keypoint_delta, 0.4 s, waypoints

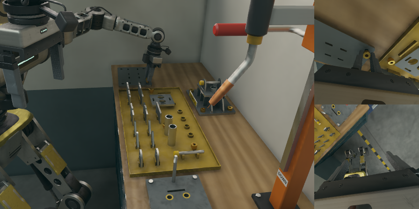R -204 258 499, 0 100 0, -27 0 -96, 110. L -16 614 1320, -18 98 -8, 39 0 -92, 21. Base. Camera 653, 2 50 87, 100 -4 0

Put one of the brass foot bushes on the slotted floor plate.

L501507501493499519509499481 B500500500
